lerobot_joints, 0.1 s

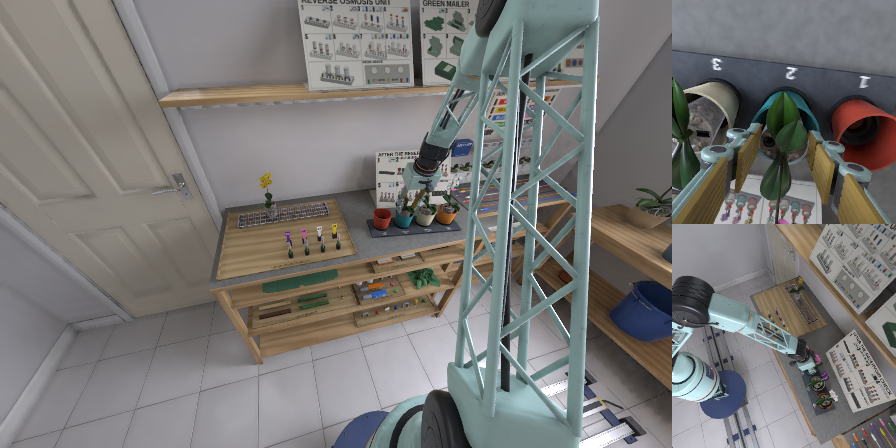R joints 25 40 104 13 22 -28, 813 -341 118, 26 -3 -96, 15 99 0, 55. Torso joints 155. Camera 62 190 744, 74 -18 -65, -24 -97 0
{"j1.pos": 25.4, "j2.pos": 40.4, "j3.pos": 103.7, "j4.pos": 12.9, "j5.pos": 21.7, "j6.pos": -28.3, "grip.pos": 32, "t1.pos": 155.1}

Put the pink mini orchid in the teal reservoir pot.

{"j1.pos": 25.4, "j2.pos": 40.5, "j3.pos": 103.5, "j4.pos": 12.9, "j5.pos": 21.7, "j6.pos": -28.3, "grip.pos": 44, "t1.pos": 155.0}
